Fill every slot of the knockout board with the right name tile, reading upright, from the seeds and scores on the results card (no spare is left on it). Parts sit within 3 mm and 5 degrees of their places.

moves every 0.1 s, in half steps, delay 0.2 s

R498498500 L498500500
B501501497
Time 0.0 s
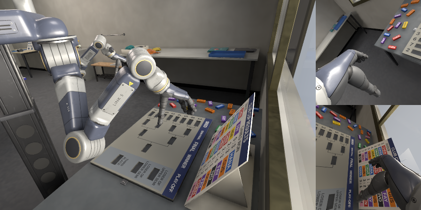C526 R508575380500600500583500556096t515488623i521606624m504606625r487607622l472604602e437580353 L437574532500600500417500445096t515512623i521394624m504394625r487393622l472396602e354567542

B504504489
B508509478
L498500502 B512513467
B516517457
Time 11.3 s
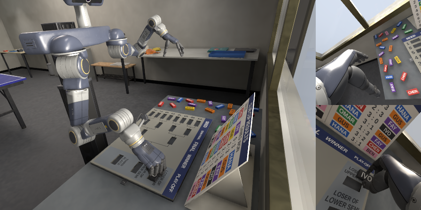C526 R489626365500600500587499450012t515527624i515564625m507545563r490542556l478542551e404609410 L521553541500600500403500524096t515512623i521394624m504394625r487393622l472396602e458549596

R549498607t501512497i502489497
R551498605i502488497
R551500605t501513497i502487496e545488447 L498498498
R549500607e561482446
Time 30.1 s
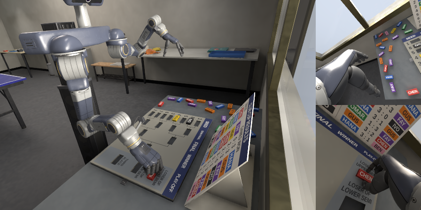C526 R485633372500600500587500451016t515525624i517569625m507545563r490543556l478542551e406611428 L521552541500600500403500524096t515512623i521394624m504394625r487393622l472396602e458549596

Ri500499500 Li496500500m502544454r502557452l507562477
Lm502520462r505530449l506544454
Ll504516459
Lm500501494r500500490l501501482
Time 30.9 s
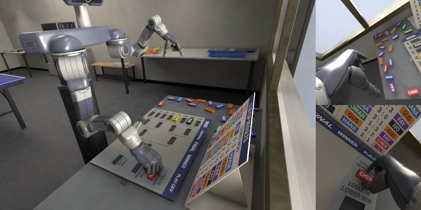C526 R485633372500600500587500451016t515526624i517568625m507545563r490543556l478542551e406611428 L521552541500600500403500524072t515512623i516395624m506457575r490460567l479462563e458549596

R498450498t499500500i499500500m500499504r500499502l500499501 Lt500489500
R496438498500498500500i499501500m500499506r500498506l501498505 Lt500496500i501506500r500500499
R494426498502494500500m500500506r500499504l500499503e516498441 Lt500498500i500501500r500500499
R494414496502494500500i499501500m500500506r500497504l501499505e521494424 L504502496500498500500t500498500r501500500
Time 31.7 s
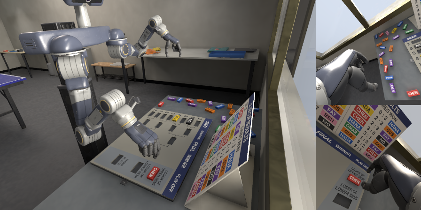C526 R483607372500600500590500456017t515524624i515569625m507544572r490539563l479540557e412609409 L523554540500600500402500522046t515495624i515412626m506456574r490460566l478461560e459549596

R494392498502490500500l500500501e539436385 L580556463500476500500e560502470
R494392496500490500500r500501501e503408364 L584564461500474498500e562504464
R488394497500488500500e477384359 L584570461500476498500e561514458
R484398497502488500500e473380386 L582574461500476498500e561520452
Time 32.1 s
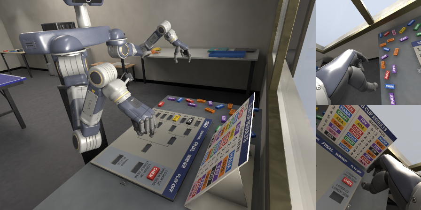C526 R482583372501600500593499462017t515524624i515569625m507543574r490539565l478539559e421599385 L539564533499600500400499507045t515495624i515412626m506456574r490460566l478461560e471549591

R486408497502488500500e483394421 L582578463500476498500e559522446
R490424499502488500500e489414449 L580582465500476498500e554526442
R494446500502490500500e486436467 L578586465500476498500e550528439
R496466500502494500500e483456479 L576588465500478498500e548526435
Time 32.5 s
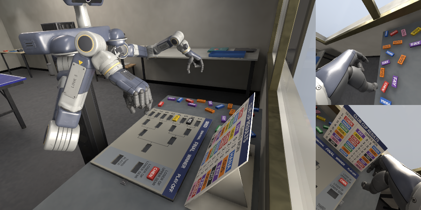C526 R480561371500600499596500471017t515524624i515569625m507543574r490540566l478539560e416574360 L557580524499600500401499489045t515495624i515412626m506456574r490460566l478461560e484553580

R496484500e489480491 L572590467500478498500e544528433
L570590469500478498500e541526425
R498498500 L570592469500480498500e539522417
L566592470500482498500e534520412
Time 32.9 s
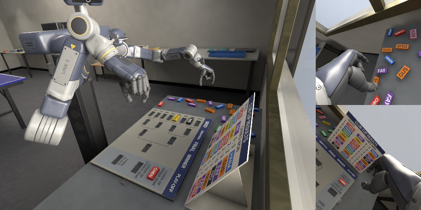C526 R479553371500600500597500476017t515524624i515569625m507543574r490540566l478539560e413563354 L574600516499600500404499472045t515495624i515412626m506456574r490460566l478461560e494559566

L554588474500482498500e528518412
L543578481500486498500e521514418
L529560488500490498500
L518540495500494498500
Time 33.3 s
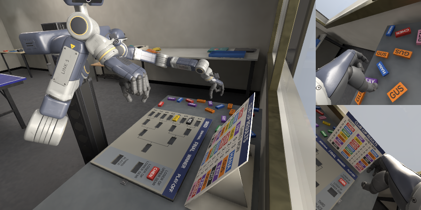C526 R479553371500600500597500476017t515524624i515569625m507543574r490540566l478539560e413563354 L588618510499600500408499460045t515495624i515412626m506456574r490460566l478461560e502563547

L508520499
hold
hold
hold
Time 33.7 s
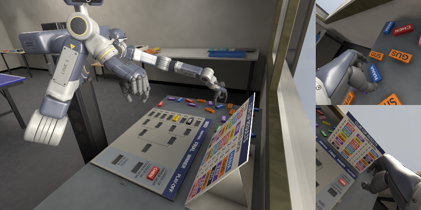C526 R479553371500600500597500476017t515524624i515569625m507543574r490540566l478539560e413563354 L594630507500600500411500455045t515495624i515412626m506456574r490460566l478461560e503564537

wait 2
R498500504
hold
L500498502
hold
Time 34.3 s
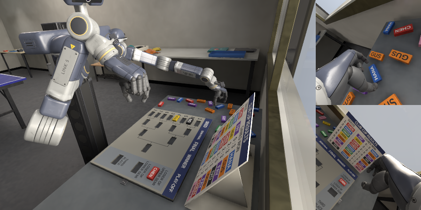C526 R479553371500600500597500476017t515524624i515569625m507543574r490540566l478539560e413563354 L594630507500600500411500455045t515495624i515412626m506456574r490460566l478461560e503564537

hold
L498514498
L498526498
L498526498t500495500i500504500m500500499r500500499
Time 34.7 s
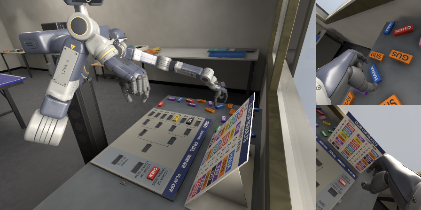C526 R479553371500600500597500476017t515524624i515569625m507543574r490540566l478539560e413564354 L594630508500600500411500455045t515495624i515412626m506456574r490460566l478461560e504564537

L498516500t500497500i500503500m500501500
Lt500495500i500504500m500500501
R498498502 Li500503500m500500501
Lt500492500i500508500m500500498r500500498l501500498
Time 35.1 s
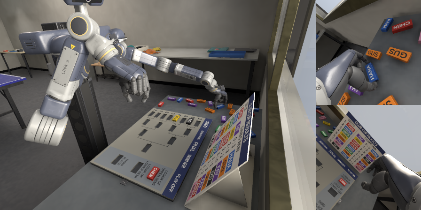C526 R479553371500600500597500476017t515524624i515569625m507543574r490540566l478539560e413564354 L594635507500600500411500455040t515491624i515415626m506457574r490460566l478461560e503566534

L498500502t500499500i500502500m500500499r500500501l501500500
Lt500494500i500506500m500500499r500500499l500500499
Lt501488499i501511499m500500497r500500497l500500498
Lt501486499i501513499r500500497
L496496502m500500497r500500497l501499497
L496480502t501491499i501509499m500500497r500500497
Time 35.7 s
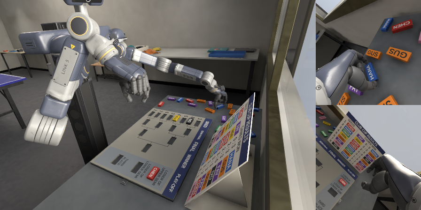C526 R479553371500600500597500476017t515524624i515569625m507543574r490540566l478539560e414563354 L594635507500600500411500455036t515488624i515418625m506457571r490460563l479461557e503566534

L496464502t500493500i500507500m500500497l501499498
L488462501500510500500t500495500i500505500m500500497r500499498l500500498
L478468499500522500500t500496500i500504500m500499498l500499499
L464478498500534500500i501504500m500499500r500499500e480506565
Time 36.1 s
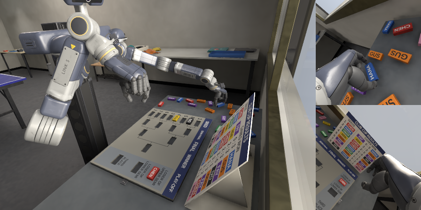C526 R479553371500600500597500476017t515524624i515569625m507543574r490540566l478539560e414563354 L594630507500600500410500456036t515489624i515418626m506456568r490460560l479460554e503565536

L450486497500546500500t500495500i501505500m500500501l500500501e471510576
L440494496498554502500t500494500i501506500e461516577
L435496494498560502500t500493499i500507499r500499499e456516571
L431498494500562500500t500492499i500508499m500500498l500500499e454514565
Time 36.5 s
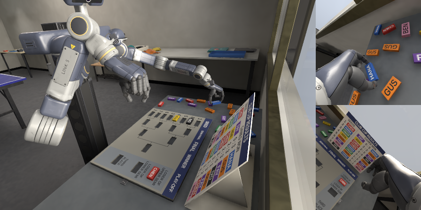C526 R479553371500600500597500476017t515524624i515569625m507543574r490540566l478539560e414564354 L587626506501600501402501478037t515489625i515418626m506456567r490459560l479459554e499567551

L430500495500562500500r499499498l500499498e456508559
L427500493498562500500t500494500i500506500e459504553
L425500493498564500500t500495500i500504500r499500500l501500500
L423498493500564502500t500496500i500503500m500500502r500501502l501501501
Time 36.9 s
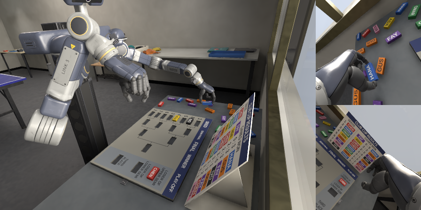C526 R479553371500600500597500476017t515524624i515569625m507543574r490540566l478539560e414563354 L570626505500600500405500530037t515489624i515418625m506456566r490458558l478459553e489570566

L421498493500562502500t500497500m500500503r500501503l501501502
L417500493498562502500m500500503l500501502
L413500492498562502500t500496500i501504500m500500502r500500502e469500524
L409500492500562500500t500495500i501505500r500500501e473498522
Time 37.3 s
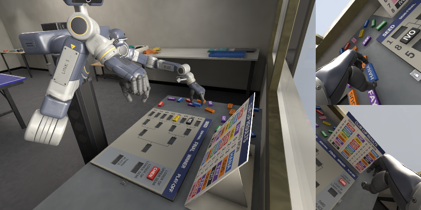C526 R479553371500600500597500476017t515524624i515569625m507543574r490540566l478539560e414564354 L553626503500600500429500571037t515489624i515418625m506456568r490459560l479460555e480570576

L405500492500564500500t501494500e475502518
L399500490500564502500i500506500m500500499r500500499l501499499e477504514
L393500489500562502500t500494500m500500498e479504511
L385500489500560502500r500500498e479502511
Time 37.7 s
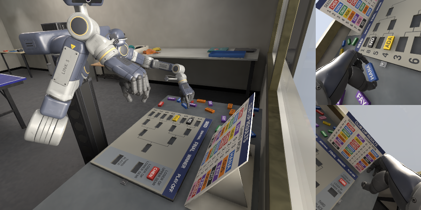C526 R479553371500600500597500476017t515524624i515569625m507543574r490540566l478539560e414564354 L532626501501600500470501596037t515489624i515418625m506456569r490459561l478460555e473570581

L379500490500560502500e483500509
L377500488502556502500m500500499l500500499e485498509
L379502488502552502500i501507500r500499499e486500507
L391506491500542502500t501493500e486500507
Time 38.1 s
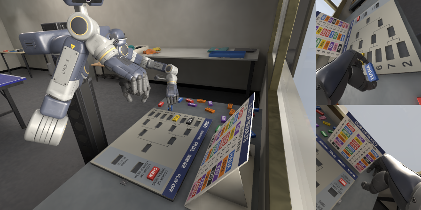C526 R479553371500600500597500476017t515524624i515569625m507543574r490540566l478539560e414563354 L507626499501600500516500599037t515489625i515418626m506456567r490459560l479459554e467571584

L409510494500532502500
L432514496500522502500t500493499m500500499
L450516495500514502500t500492499i500508499r500500499l500500499
L468516498502508502500m500499499
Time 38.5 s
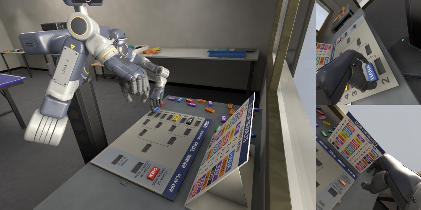C526 R479553371500600500597500476017t515524624i515569625m507543574r490540566l478539560e414564354 L487627497501600500542500591037t515489625i515418626m506456567r490458559l478459554e463571586

L482514499m500499499
L492508501500502500500t500494500i500505500
Lt500496500i501504500m500501501r500500501l501500501
Lt500497500i501503500m500501503r500500502l501500502
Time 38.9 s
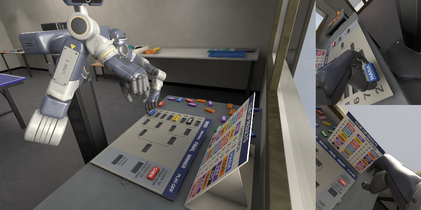C526 R479553371500600500597500476017t515524624i515569625m507543574r490540566l478539560e414563354 L479631496500600500549500587037t515489624i515418625m506455565r490458558l478459553e462572586

Lm500501503r500501503
Lt500495500i500505500l500501502
L498504500t500494500i500506500l500500501
L498508500500502500500t500495500i500505500r500500499
